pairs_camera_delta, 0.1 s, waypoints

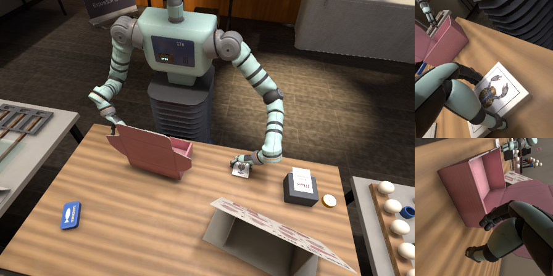R -411 3 1014, -20 90 38, 94 29 -18, 42, tips 13 12 105, 17 66 106, 4 67 105. L 165 139 1041, -4 62 78, 97 22 -12, 71, tips 13 1 105, 18 -82 105, 4 -83 105. Base. Camera 1689, 4 -62 -78

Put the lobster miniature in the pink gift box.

R: position x=+0 y=+0 z=+0 rotation rx=+0.2 ry=+0.2 rz=+0.0 grip=-1 thumb thumb_x=+0 thumb_y=+0 thumb_z=+0 index index_x=+0 index_y=+0 index_z=+0 middle middle_x=+0 middle_y=+0 middle_z=+0 | L: position x=+1 y=-17 z=-20 rotation rx=-0.2 ry=-0.1 rz=-0.3 grip=-15 thumb thumb_x=+1 thumb_y=-17 thumb_z=+1 index index_x=+0 index_y=+11 index_z=+1 middle middle_x=+0 middle_y=+6 middle_z=+0 | base forward=+0 left=+0 turn_left=+0.0
